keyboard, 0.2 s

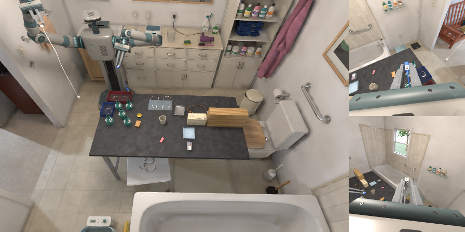R -844 687 1224, 54 35 -77, -82 0 -57, 17. L -420 1053 1289, -26 67 -70, -94 0 35, 17. Base. Camera 1592, 3 81 59, 100 -4 0

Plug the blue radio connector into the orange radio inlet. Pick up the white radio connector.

R> x17 L> x17 B -9 21 -1.9
